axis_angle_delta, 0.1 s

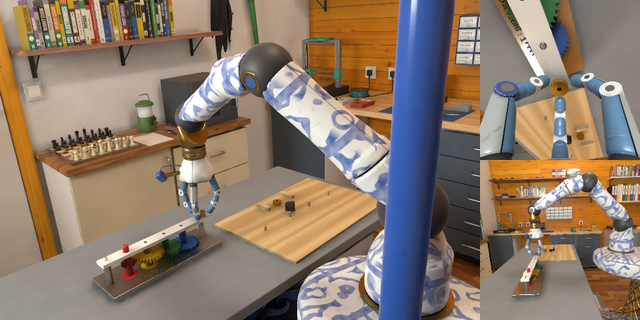R 551 192 94, 1 1 -100, 84 -55 1, 36, tips 0 -26 146, 23 13 147, -22 13 147. Base. Camera -392 524 573, 85 -41 -33, -46 -89 -7

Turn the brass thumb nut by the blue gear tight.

position: 0.0 0.1 0.0; rotation: 0.00 0.00 1.00 27.5; gripper: 3.5; thumb: 0.0 0.1 0.0; index: 0.0 0.0 0.0; middle: -0.1 0.0 -0.1
base: 0.0 0.0 0.0
